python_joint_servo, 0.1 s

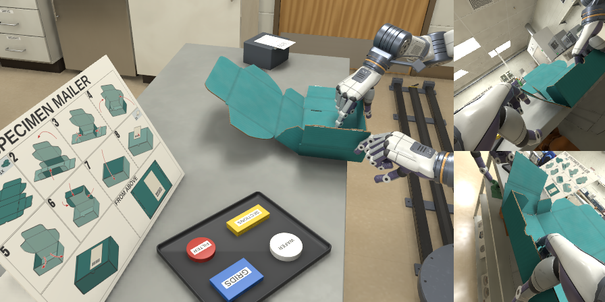R joints 50 26 -55 108 48 -74 14, 523 -1 792, 3 3 -100, 65 76 4, 73, tips 14 -16 120, 15 101 125, 6 44 75, -10 40 66, -21 39 60. L joints 53 86 -88 134 -42 -34 114, 481 248 838, 63 -24 -74, -69 26 -67, 37, tips 15 -11 125, 15 -83 125, 6 -43 74, -10 -40 66, -21 -39 60. Torso joints 567. Base. Camera 564 1030 1374, 23 -79 -57, -96 -28 0
right.servo_j([0.864, 0.453, -0.963, 1.880, 0.838, -1.283, 0.249])
right.gripper.move(0.073)
right.move_thumb(0.014, -0.016, 0.120)
right.move_index(0.015, 0.101, 0.125)
right.move_middle(0.006, 0.044, 0.075)
right.move_ring(-0.010, 0.040, 0.066)
right.move_little(-0.021, 0.039, 0.060)
left.servo_j([0.928, 1.494, -1.540, 2.344, -0.729, -0.594, 1.990])
left.gripper.move(0.037)
left.move_thumb(0.015, -0.011, 0.125)
left.move_index(0.015, -0.083, 0.125)
left.move_middle(0.006, -0.043, 0.074)
left.move_ring(-0.010, -0.040, 0.066)
left.move_little(-0.021, -0.039, 0.060)
torso.move(0.567)
base.move(0.000, 0.000, 0.000)

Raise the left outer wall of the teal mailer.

right.servo_j([0.871, 0.442, -0.977, 1.853, 0.847, -1.306, 0.245])
right.gripper.move(0.058)
right.move_thumb(0.015, -0.016, 0.121)
right.move_index(0.017, 0.091, 0.127)
right.move_middle(0.006, 0.043, 0.075)
right.move_little(-0.021, 0.038, 0.060)
left.servo_j([1.045, 1.506, -1.504, 2.351, -0.247, -0.437, 1.647])
left.move_index(0.015, -0.084, 0.125)
